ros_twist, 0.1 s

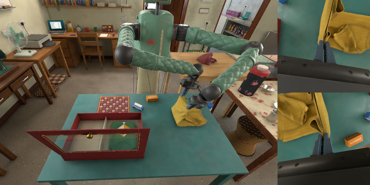R 582 175 181, 12 -25 -96, -2 -97 25, 4. L 714 175 180, -33 -25 -91, -4 97 -25, 5. Base. Camera 1324 -220 813, -77 6 -63, 5 100 3

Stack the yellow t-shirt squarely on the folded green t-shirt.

right_twist: {linear: {x: 0.007, y: 0.137, z: -0.026}, angular: {x: -0.17, y: -0.01, z: 0.00}}
right_gripper: {position: 0.007}
left_twist: {linear: {x: 0.007, y: 0.141, z: -0.019}, angular: {x: -0.18, y: -0.01, z: 0.03}}
left_gripper: {position: 0.006}
cmd_vel: {linear: {x: 0.000, y: 0.000}, angular: {z: 0.00}}
